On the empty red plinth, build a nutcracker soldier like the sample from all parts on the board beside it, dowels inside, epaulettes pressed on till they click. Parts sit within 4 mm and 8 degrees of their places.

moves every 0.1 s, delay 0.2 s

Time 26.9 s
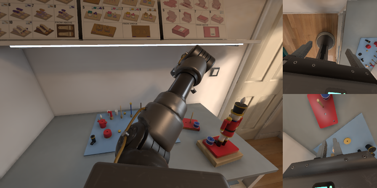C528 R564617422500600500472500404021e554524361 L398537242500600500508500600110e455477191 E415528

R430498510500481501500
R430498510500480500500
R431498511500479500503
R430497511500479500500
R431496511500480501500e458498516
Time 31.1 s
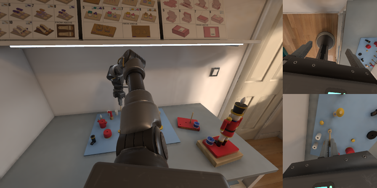C528 R456624434500600501564501423006e488529381 L398537242500600500508500600110e455477191 E415528

R545494484499505499500e542485494
R552501482500507500500e547486492
R557504482500508499500e547487489
R562503482500509499500e546488487
R565502483499510499500e544489485
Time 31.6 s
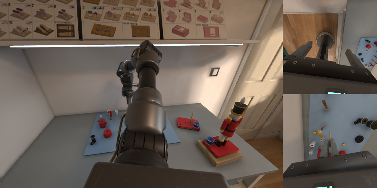C528 R477618426500600501556500417006e506520378 L398537242500600500508500600110e455477191 E415528

R567501485499512499500
R567500488500514499500
R569500489500515499500
R568499491500516499500
R569500493500517499500
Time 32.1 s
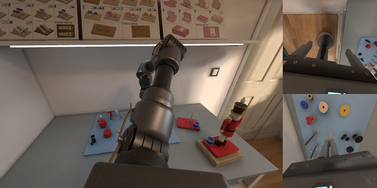C528 R507619420502600500540499408006e528514370 L398537242500600500508500600110e455477191 E415528

R568500495500518500500
R568500496500518500500
R569499497501518500500
R568499499501517500500
R568499500500517500500
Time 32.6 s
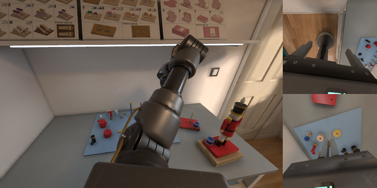C528 R545619416501600500508499400006e545515361 L398537242500600500508500600110e455477191 E415528

R564499501500515500500
R560501501500513500500
R551505501500510500500
R541509501500507500500
R526512500500504499500
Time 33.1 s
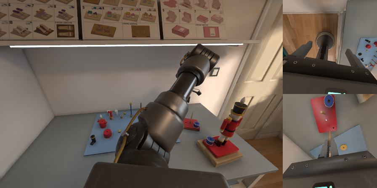C528 R577620416500600500482500402006e555522358 L398537242500600500508500600110e455477191 E415528

R511514500
R502511500
R500507500
hold
hold
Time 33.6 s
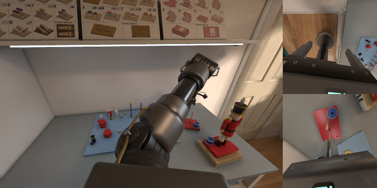C528 R586625417501600499477500403006e558530360 L398537242500600500508500600110e455477191 E415528

hold
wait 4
R504501498501500501500
R508503497
R507505497
R503507499
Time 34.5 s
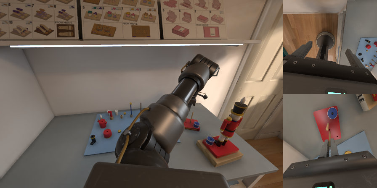C528 R587626416500600500477500403006e559531360 L398537242500600500508500600110e455477191 E415528

R500509500
R499508500
R500505500
hold
hold
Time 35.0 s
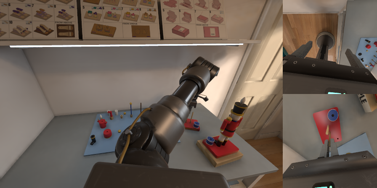C528 R589630416500600500477500403006e560534360 L398537242500600500508500600110e455477191 E415528

hold
R499507500
R499513500500500500511
R499511500
hold
hold
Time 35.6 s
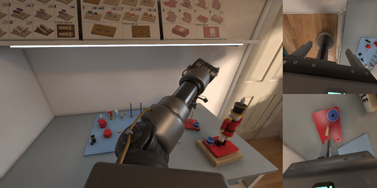C528 R589633416500600500477500403006e561536361 L398537242500600500508500600110e455477191 E415528

R500498499
R500491499
R500482500
R497473500
R492469499500500500503
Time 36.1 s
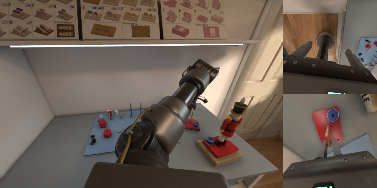C528 R588633416500600500477500403017e561536360 L398537242500600500508500600110e455477191 E415528

R475474498
R457482498500500501506
R443490497
R436494496499501500503
R432496495e486481500
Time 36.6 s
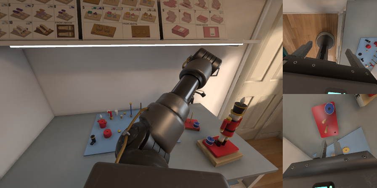C528 R579620416500600501477500403023e558524358 L398537242500600500508500600110e455477191 E415528

R430496494499500501503
R431495492
R430493490500500501503
R431491488
R431490486499500501503
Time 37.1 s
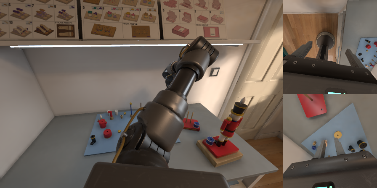C528 R545618413500600500476499403029e552516357 L398537242500600500508500600110e455477191 E415528

R431489486
R432489486499500501503
R431489486
R432490486500501500503
R431492487
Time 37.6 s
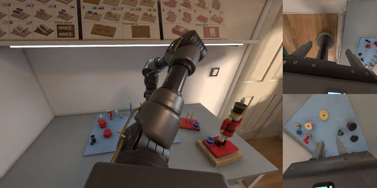C528 R510613406499600499476499403038e542511361 L398537242500600500508500600110e455477191 E415528

R431494487
R430497488
R431501487
R433506485e454513519
R435510482e452515517
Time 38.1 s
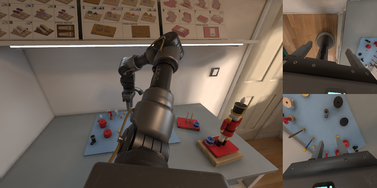C528 R476609400500600499475499403041e525513370 L398537242500600500508500600110e455477191 E415528

R439514479e452516514
R442517477501500500500
R447522475
R450526472
R454530471500500501500
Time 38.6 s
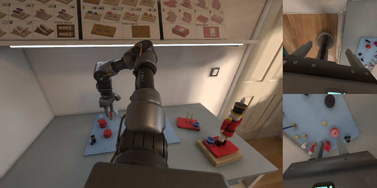C528 R444615390500600500475500403041e500520378 L398537242500600500508500600110e455477191 E415528

R456533472
R464536475500500501500
R472537480
R484532488
R493525495
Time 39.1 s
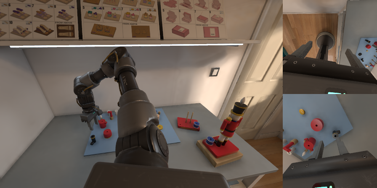C528 R424629378501600500474500403041e474527377 L398537242500600500508500600110e455477191 E415528

R498516499
R499508499500500501500
hold
R500500499
hold
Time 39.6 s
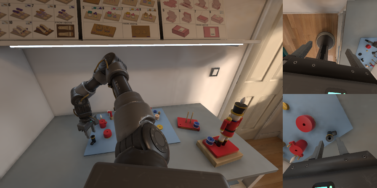C528 R418642374500600500474500403041e465532376 L398537242500600500508500600110e455477191 E415528

hold
hold
R502502500500498500500
R504505500500497500500
R504510500
R502515500500499500500
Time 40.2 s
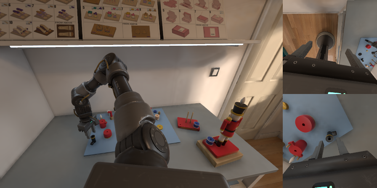C528 R418643374500600500476500403041e466533376 L398537242500600500508500600110e455477191 E415528

R500516500
R499513500500500500460
R500507500500500500460
R500503500500500500460
R500500499500500501467
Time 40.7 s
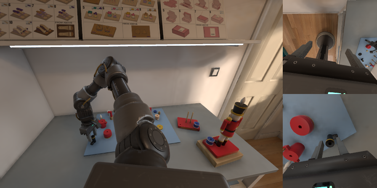C528 R419650374500600500477500403040e464536377 L398537242500600500508500600110e455477191 E415528

hold
R500500500500500500500
R500498500
R500489500
R501478500
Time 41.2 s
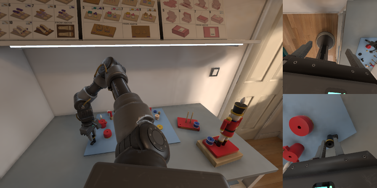C528 R419650373500600500477500403025e464537377 L398537242500600500508500600110e455477191 E415528

R506468503
R513462507e526479502
R525463515e537482505
R536468521
R544475524
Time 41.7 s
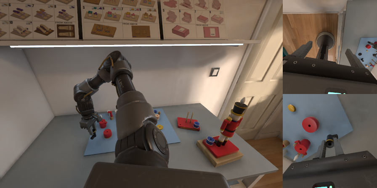C528 R422636376499600500477500403025e471530378 L398537242500600500508500600110e455477191 E415528

R548479524
R550483523e551494501
R552485522e546485495
R555485521e544477489
R558485520
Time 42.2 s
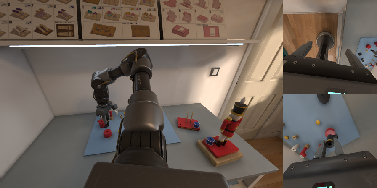C528 R444625387499600500477499403025e497527381 L398537242500600500508500600110e454477190 E415528

R562487518
R565488518
R567489517
R567491517
R567493516
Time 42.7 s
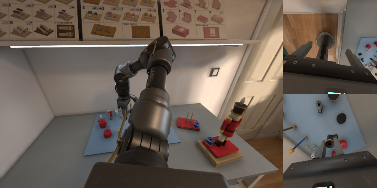C528 R475619397499600500477500403025e520516373 L398538242500600500508500600110e454477191 E415528

R566495516
R566497516
R566498517
R567499517
R567499516
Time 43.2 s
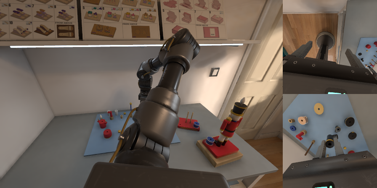C528 R508616405499600500477499403025e538510363 L398538242500600500508500600110e455477191 E415528

R566499515
R567498513
R569497511
R568496509
R568494506
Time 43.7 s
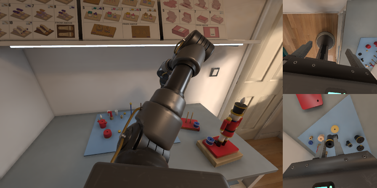C528 R539615413499600500477500403025e547512358 L398538242500600500508500600110e455477191 E415528

R568493504
R565492502
R560493500
R553496499
R543501499
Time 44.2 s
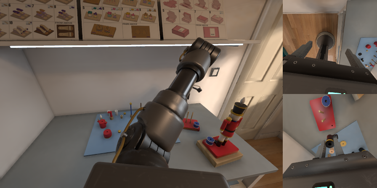C528 R573613416499600500477500403025e554517357 L398538242500600500508500600110e454477191 E415528

R528507499
R514512499
R504510500
R501506500
hold
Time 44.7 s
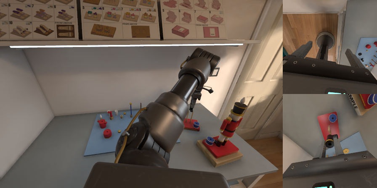C528 R592615415499600500477500403025e557525358 L398537242500600500508500600110e454477191 E415528

hold
hold
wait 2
R504500498
R509501497
R511502496500501500500
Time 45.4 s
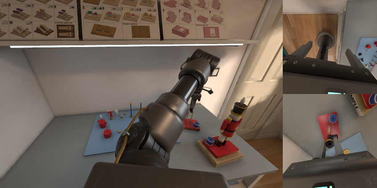C528 R592616416500600500477500403025e558526359 L398538242500600500508500600110e455477191 E415528

R509502497
R505504498
R502506499
R500508500
R500508500
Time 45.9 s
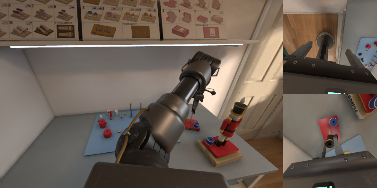C528 R596617414499600500476500403025e559528358 L398538242500600500508500600110e455477191 E415528

hold
hold
hold
hold
hold
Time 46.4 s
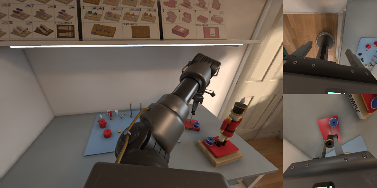C528 R596620414500600500476500403025e560530359 L398538242500600500508500600110e454477191 E415528

R500517500
R500533500
R500541500
R501539500500499499500
R501535500
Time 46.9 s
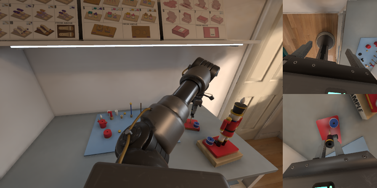C528 R596628414499600500476500403025e561534360 L398538242500600500508500600110e455477191 E415528

R500531500
R500526500
R500522500
R500513500
hold
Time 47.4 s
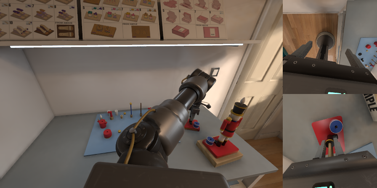C528 R596645415500600500477500403025e563546362 L398538242500600500508500600110e455477191 E415528

hold
hold
hold
hold
R500500500
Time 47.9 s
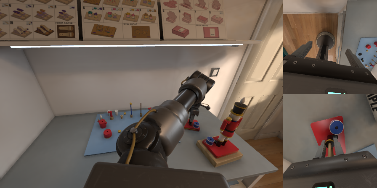C528 R596646415500600500477500403025e563549363 L398538242500600500508500600110e455477191 E415528

hold
hold
hold
hold
R500500500500500500511
